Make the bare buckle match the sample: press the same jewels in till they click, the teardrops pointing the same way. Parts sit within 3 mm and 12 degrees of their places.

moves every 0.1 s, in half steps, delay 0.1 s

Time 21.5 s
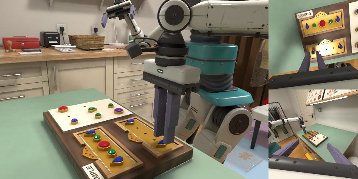C517 R479494495501539408405530512128e517525587 L518560354499600499448500585025e593492347

L433466551484534537500
L407468569480546552500
L393478583482552562500
L386488589489556567500
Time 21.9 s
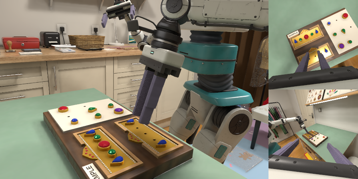C517 R479494495501539408405530512128e517525587 L501553366467594491473500596037e594491347

L385496591497558569500
L391500588504556568500
L415502570507544554500
L444504545506530539500
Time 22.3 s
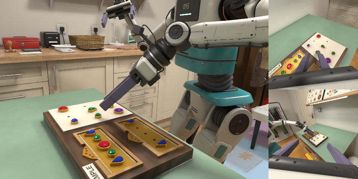C517 R479494495501539408405530512128e517525587 L478552385427568511514499599037e595495348

L472510521503516520500
L492514505502506507500
L498510499
L500506500
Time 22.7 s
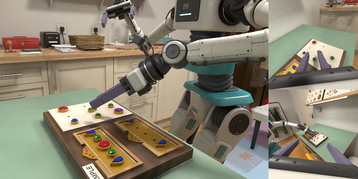C517 R479494495501539408405530512128e517525587 L472554389421557520525500597037e594499349

L500502500
hold
hold
L500516500
L499532502
